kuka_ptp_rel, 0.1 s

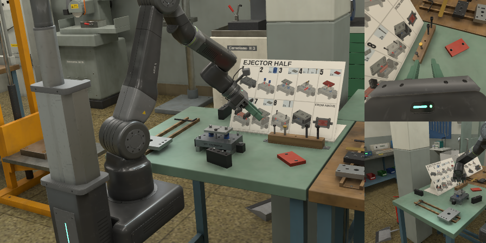R joints 16 31 93 123 -37 88, 544 -217 118, 32 -61 -72, -89 -46 0, 31. Torso joints 456. Base. Camera -932 -913 652, 78 54 -31, 55 -83 -8

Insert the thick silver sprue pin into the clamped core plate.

PTP_REL {A1 1.35, A2 1.93, A3 -2.71, A4 0.85, A5 0.13, A6 -1.61}
